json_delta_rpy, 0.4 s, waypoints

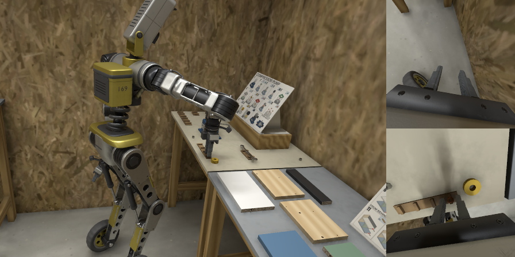R 284 -315 826, 0 0 -100, -49 -87 0, 25. L 20 360 420, -22 40 -89, 83 56 4, 40. Base. Camera -707 -1142 1448, 67 64 -36, 72 -69 11

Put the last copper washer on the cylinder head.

{"right": {"position": {"x": -0.3, "y": 0.0, "z": 0.2}, "grip": 0.11}}
